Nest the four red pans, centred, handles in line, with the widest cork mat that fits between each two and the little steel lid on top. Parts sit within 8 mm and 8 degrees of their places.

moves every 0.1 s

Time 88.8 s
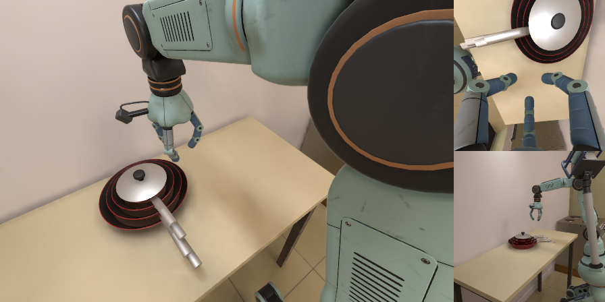C543 R471582348499600500504500600048t500468647i528516646m472516647e529508283

done
